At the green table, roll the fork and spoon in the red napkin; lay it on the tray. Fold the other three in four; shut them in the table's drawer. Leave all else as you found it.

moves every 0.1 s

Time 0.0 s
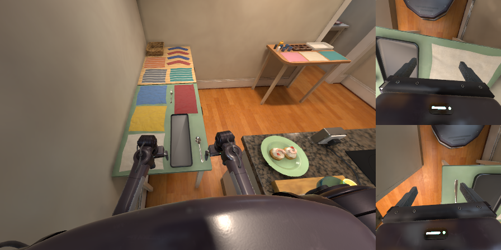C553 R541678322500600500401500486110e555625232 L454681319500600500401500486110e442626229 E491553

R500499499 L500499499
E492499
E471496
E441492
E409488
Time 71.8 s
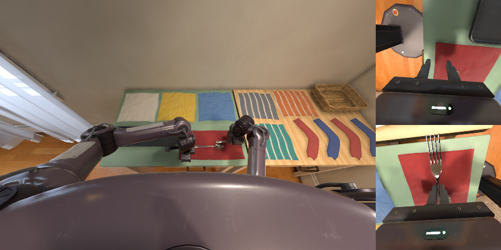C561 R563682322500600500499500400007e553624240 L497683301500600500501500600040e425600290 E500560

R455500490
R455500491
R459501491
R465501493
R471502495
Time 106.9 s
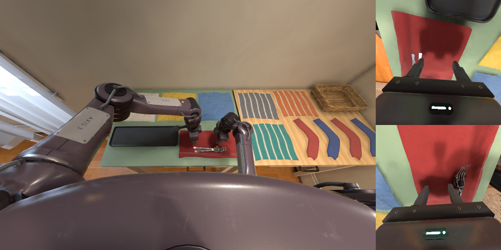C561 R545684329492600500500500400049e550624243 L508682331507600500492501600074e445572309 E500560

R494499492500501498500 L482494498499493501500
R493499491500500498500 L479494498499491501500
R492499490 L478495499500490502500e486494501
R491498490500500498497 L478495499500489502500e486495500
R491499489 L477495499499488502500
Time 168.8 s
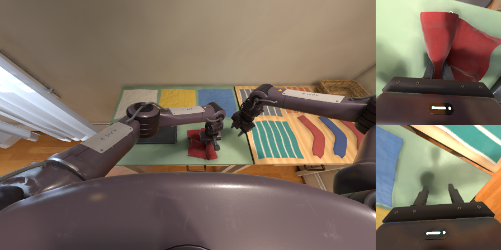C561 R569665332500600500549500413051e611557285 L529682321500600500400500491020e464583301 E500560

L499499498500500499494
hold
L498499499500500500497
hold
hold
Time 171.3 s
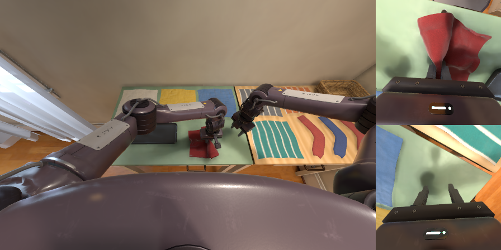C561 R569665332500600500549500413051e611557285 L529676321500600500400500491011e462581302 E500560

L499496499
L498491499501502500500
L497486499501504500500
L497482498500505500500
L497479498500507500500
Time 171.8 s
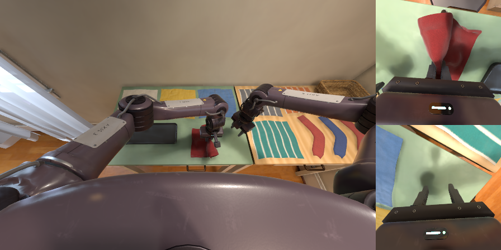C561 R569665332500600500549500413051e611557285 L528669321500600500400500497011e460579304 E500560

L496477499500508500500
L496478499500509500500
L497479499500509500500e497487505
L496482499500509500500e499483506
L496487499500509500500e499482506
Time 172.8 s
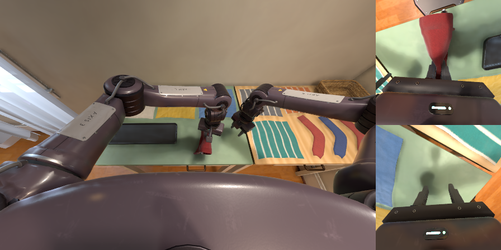C561 R569665332500600500549500413051e611557285 L526656320500600500407500537011e456566309 E500560

L497496497500515500500
L497496496500516500504
L497495496500517499504
L496495496500517500500
L496496496500517500500
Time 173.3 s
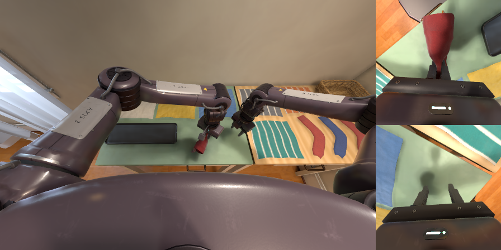C561 R569665332500600500549500413051e611557285 L524653319500600499423500564009e455561310 E500560

L497497496500518500500
L497497496500518500500
L497496495500518500500
L496497495500518500500e501490501
L497497496500517500500e500491500
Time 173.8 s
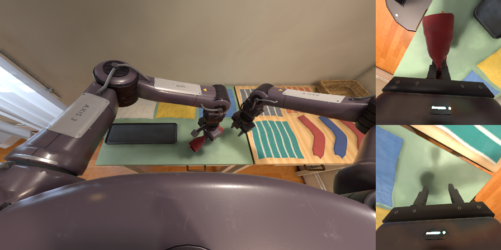C561 R569665332500600500549500413051e611557285 L523653317500600499450500587009e455557311 E500560

L497497496500517500500e499495500
L497498495500516500500e499495500
L497498496501515500500
L498497496501514500500
L498498496500513500500
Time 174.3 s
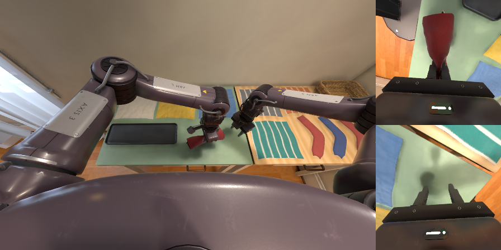C561 R569666332500600500549500413051e611557285 L522652315500600500478500598009e455555311 E500560

L498498497500512500500
L498498497500511499500
L498498497500508499500
L498498498500506500500
L499498498500505500504
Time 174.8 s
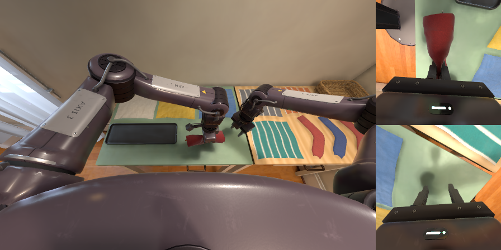C561 R569666332500600500549500413051e611557285 L522652314500600499495501600009e454553311 E500560

L499499498500503500500
hold
hold
hold
hold
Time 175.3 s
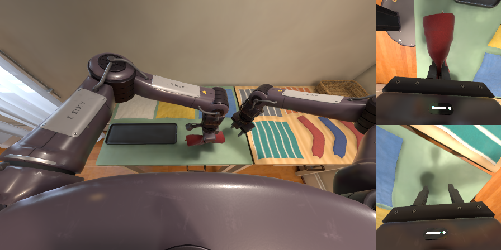C561 R569666332500600500549500413051e611557285 L522652314500600499496501600008e454553311 E500560

hold
hold
hold
L499500499501501500500
L499504500502502500500
L499508500504502500500
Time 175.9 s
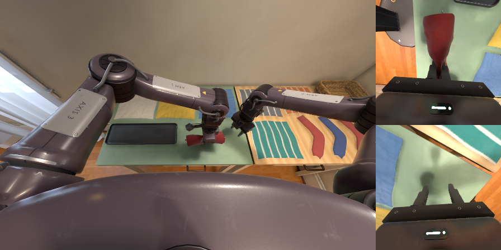C561 R569666332500600500549500413051e611557285 L522653314500600501498499600008e455553311 E500560

L499512501506502500500
L499514503507502500500
L499512505506501499500
L499509507505501500500
L499507511505500500500
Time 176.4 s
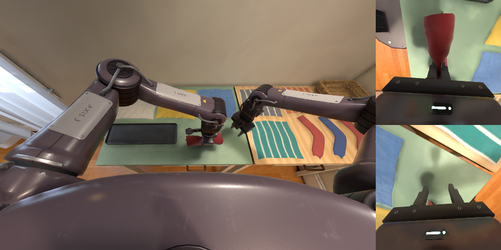C561 R569666332500600500549500413051e611557285 L522660317500599511501489599008e457556311 E500560

L499506513506500500500e506500499
L498507514506500500500e505501499
L499506515506500499500e504502499
L499507514506500499500
L499508514506500500500
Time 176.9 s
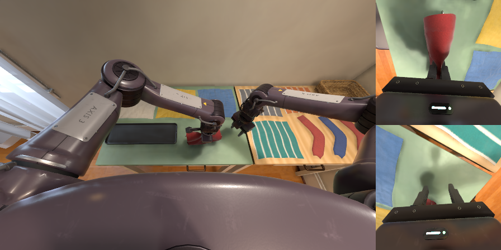C561 R569665332500600500549500413051e611557285 L522664325500598522500478598008e459557310 E500560

L499509515506500500500
L500509516507500500500e502511498
L499509516507500500500e499515498
L499509515507500500500e502514497
L498509513508500500500e501514497
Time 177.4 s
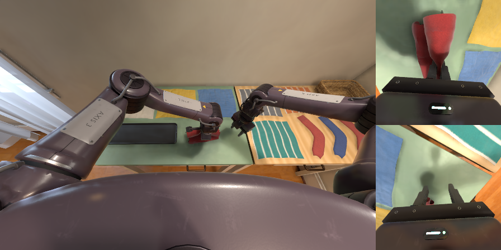C561 R569665332500600500549500413051e611557285 L522670334500594534500466594008e460563309 E500560

L499509511508500499500e499516497
L499509510508500499500e498515497
L499509508508500500500e502514496
L499510507509500500500e503514495
L499509506509500500500e502514495
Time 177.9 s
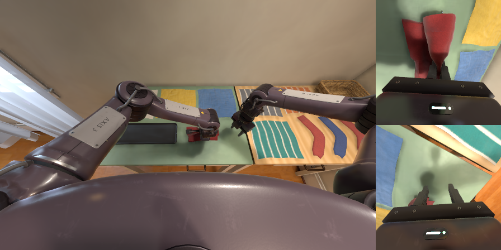C561 R569665332500600500549500413051e611557285 L522676340500588548500452588008e460570307 E500560

L499507504510500500500e500514495
L500504502511501500500e499515495
L499501501512500499500e498515495
L499499500514500499500e498515494
L499498497516500500500e500516493
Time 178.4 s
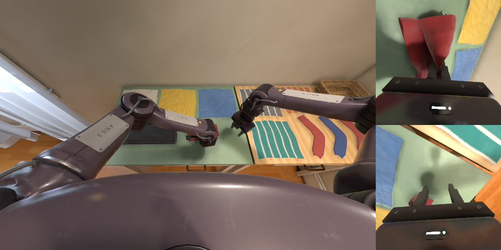C561 R569665332500600500549500413051e611557285 L522678342500575566500434575008e459579304 E500560

L499498495517500500500e503516492
L499497494517500500500e504514492
L499496495516500500500e505512492
L499497496512500500500e506508494
L500498496508500500500
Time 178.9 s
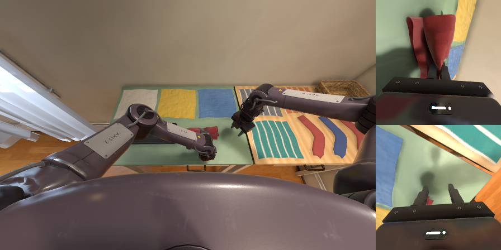C561 R569665332500600500549500413051e611557285 L522677340500553585500415553008e460586301 E500560

hold
hold
hold
hold
L499498499
hold
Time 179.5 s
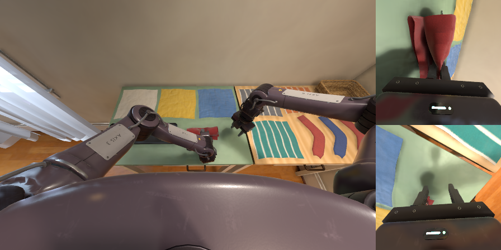C561 R569665332500600500550500413051e611557285 L522677340500551586500414551008e461586300 E500560

hold
hold
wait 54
L498497498499500500500
L497494498497500500500
L496490498495500500500
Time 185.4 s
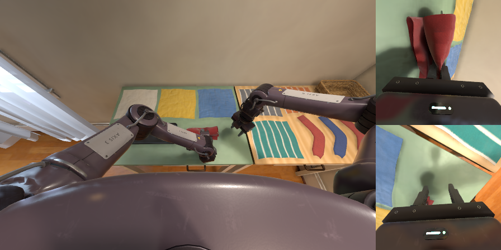C561 R569665332500600500549500413051e611557285 L521676339500553585500415553008e460586301 E500560

L496486497493500500500
L495483496491500500500
L494481495489500500500
L494479495488500499500
L493479495488500499500
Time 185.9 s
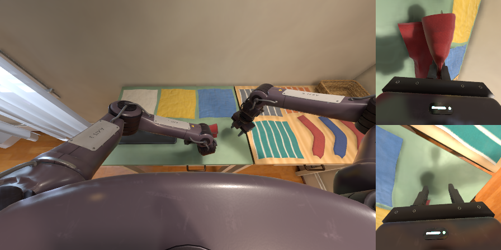C561 R569665332500600500550500413051e611557285 L519666338500568573500427568008e447584304 E500560

L492480495489500500500
L491482495489500500500e487504497
L491485495490500500500e492502498
L490489495491500500500e493500499
L487492495492499500500
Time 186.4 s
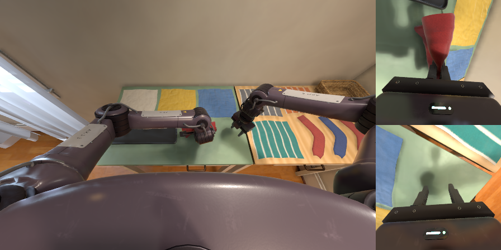C561 R570665332500600500549500413051e611557285 L515658335501582558500442582008e439587303 E500560

L483493495493499500500
L477494494494500500500
L470495495494500500500e475490502
L464495495493500500500e470479505
L460495495493500500500e466472505
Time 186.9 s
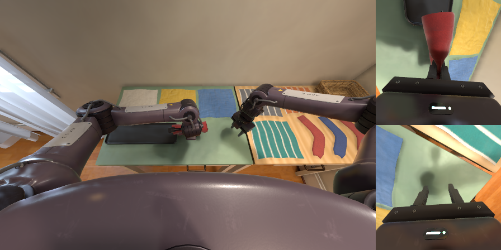C561 R569665332500600500549500413051e611557285 L501655333500588547500453588008e427582303 E500560

L457496495494500500500e463468503
L453496495494500500500e459475494
L451495494493500500500e455484485
L450495494494500500500e455488479
L449496495495500500500e457488475
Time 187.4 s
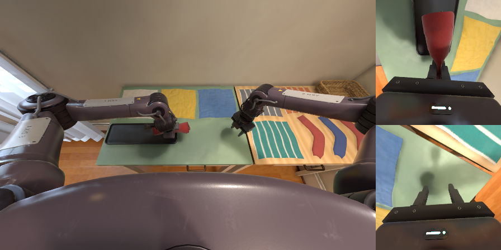C561 R570665332500600500549500413051e612557285 L475653331500593536500464593008e403570298 E500560

L449497495495500500500
L451497495495500500500
L453497496495500500500
L456497496495500500500
L460497496496500500500
